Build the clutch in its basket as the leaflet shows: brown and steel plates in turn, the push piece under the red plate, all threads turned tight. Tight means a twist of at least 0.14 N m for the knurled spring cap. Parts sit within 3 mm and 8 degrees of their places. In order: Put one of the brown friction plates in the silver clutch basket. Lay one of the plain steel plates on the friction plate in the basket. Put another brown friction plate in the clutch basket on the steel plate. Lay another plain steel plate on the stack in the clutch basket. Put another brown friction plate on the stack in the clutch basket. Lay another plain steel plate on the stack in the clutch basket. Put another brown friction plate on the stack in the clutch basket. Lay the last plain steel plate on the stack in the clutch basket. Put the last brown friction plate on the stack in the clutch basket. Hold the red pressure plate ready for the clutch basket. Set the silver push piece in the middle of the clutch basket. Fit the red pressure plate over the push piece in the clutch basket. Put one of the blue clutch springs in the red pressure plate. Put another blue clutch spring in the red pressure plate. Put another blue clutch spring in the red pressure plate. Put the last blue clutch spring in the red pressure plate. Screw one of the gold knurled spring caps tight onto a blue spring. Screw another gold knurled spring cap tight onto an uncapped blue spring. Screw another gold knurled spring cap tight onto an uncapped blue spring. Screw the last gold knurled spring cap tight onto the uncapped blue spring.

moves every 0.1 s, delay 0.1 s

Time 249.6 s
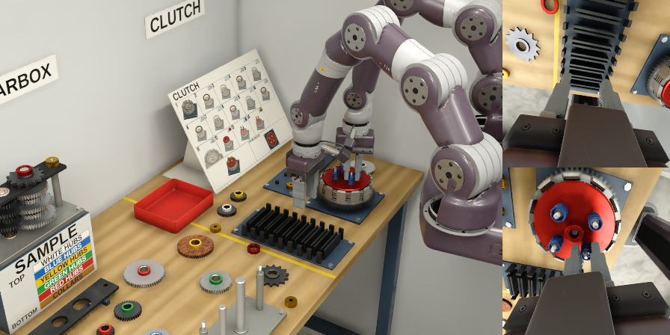C529 R566728643501600500599499487025e586605633 L531720602501600499554500584045e557606572

hold
hold
hold
R500489500
R499478501500500500509
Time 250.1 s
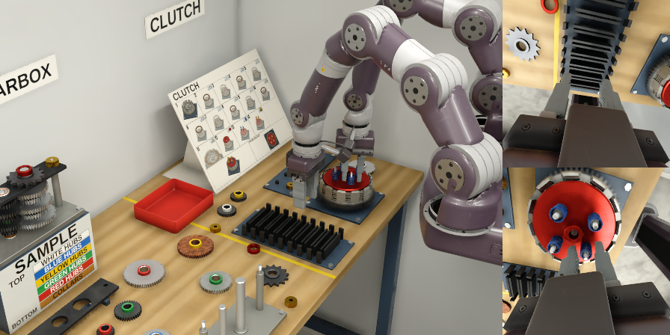C529 R566729643501600500599500487027e585605633 L531720602501600499554500584045e557606572

R493473507500499500500
R487475515500497500500
R477484526500496500500
R470494534500496500500
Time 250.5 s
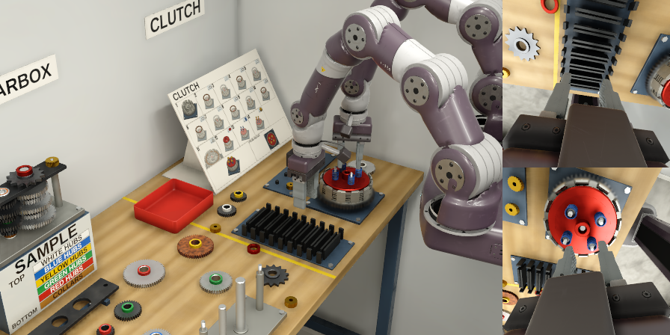C529 R563719647500600501599500489036e590599633 L532720602501600499554500584045e557606572

R467505538500495500500
R467512538500494500500
R469519536500494500500
R472525533501494500500
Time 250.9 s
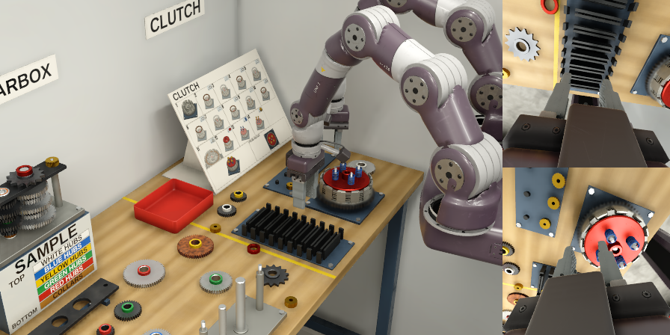C529 R550720662501600500600499496036e584606641 L531720602501600499554500584045e557606572

R477531528501495500500
R482535522501496501500
R488534514
R494530506501499501500
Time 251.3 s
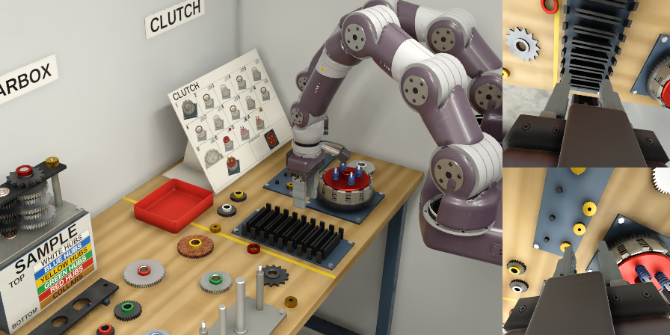C529 R540732675502600499600498504036e577623649 L531720602501600499554500584045e557606572

R498518501
hold
hold
hold
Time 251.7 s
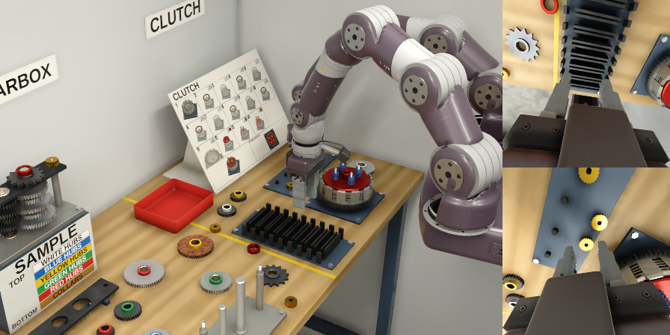C529 R538741677501600500600499504036e575631651 L531720602501600499554500584045e557606572

R501510498
R501520497
R501521498
R500514499
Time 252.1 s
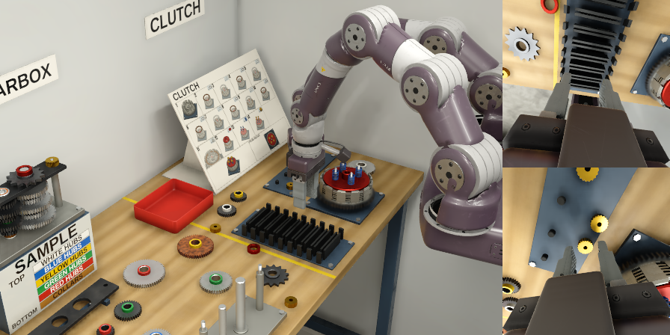C529 R538745676501600500600499504036e574634651 L531720602501600499554500584045e557606572

R501506499
hold
hold
R500499499500500500464
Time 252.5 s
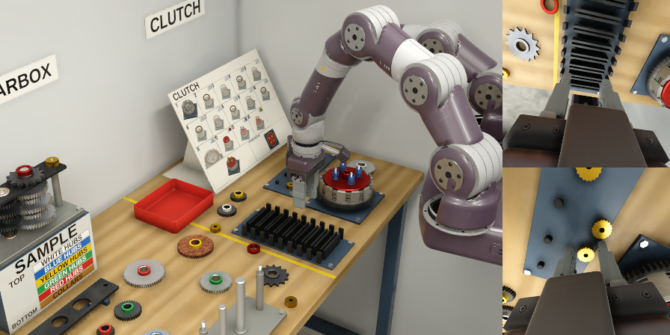C529 R538749676501600500600499504036e573637651 L531720602501600499554500584045e557606572

hold
hold
hold
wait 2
R501493499
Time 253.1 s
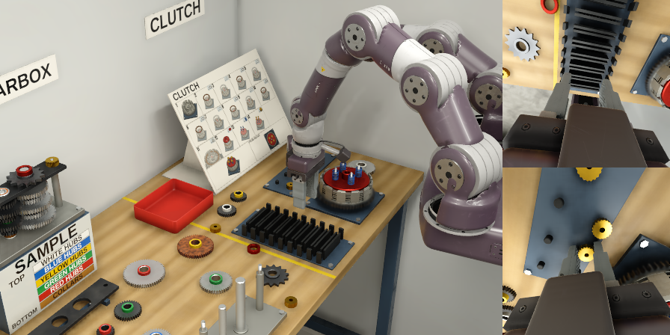C529 R538749676501600500600499504024e573637651 L531720602501600499554500584045e557606572

R501485498500499500500
R502477496500493500500
R505474493500486500500
R507475490500483500500
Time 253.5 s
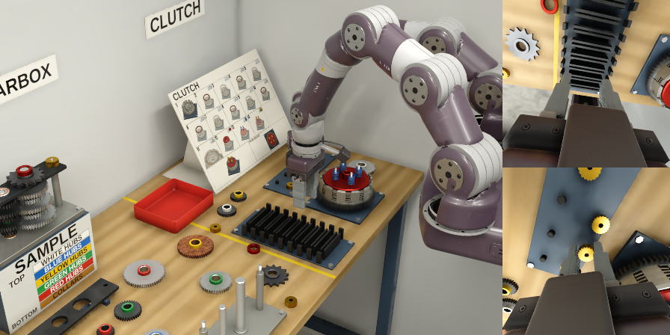C529 R538744676501600500600499508024e574633651 L531720602501600499554500584045e557606572

R508479489500482500500
R507482489500482500500
R507484489500482499500
R508485488500482499500
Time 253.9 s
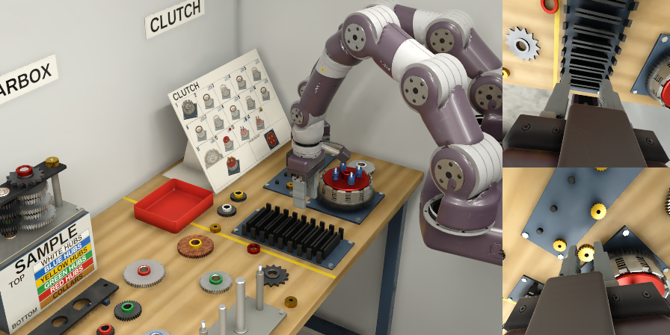C529 R541735672500600500594500534024e577623648 L531720602501600499554500584045e557606572

R508486488500482500500
R508487488499482500500
R509488488499482499500
R509488488500482499500
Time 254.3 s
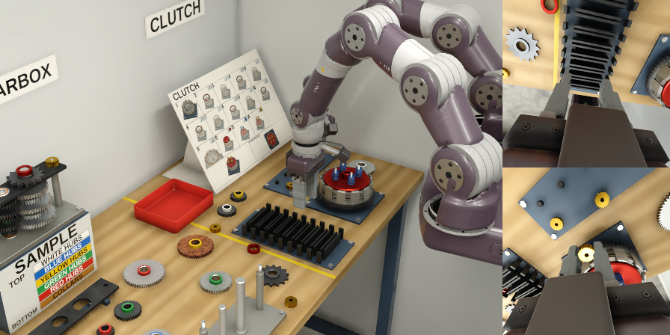C529 R544730667500600500582500557024e579616645 L531720602501600499554500584045e557606572

R508488488500482500500
R508488487500482500500
R510489486500482500500
R511489485500482500500
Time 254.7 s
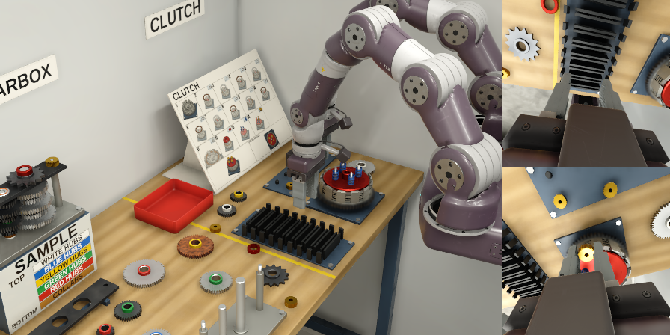C529 R547725663501600500564499577024e581611642 L531720602501600499554500584045e557606572

R511489485500482500500
R513489482500482499500
R515491479500483499500
R514498481500488500500
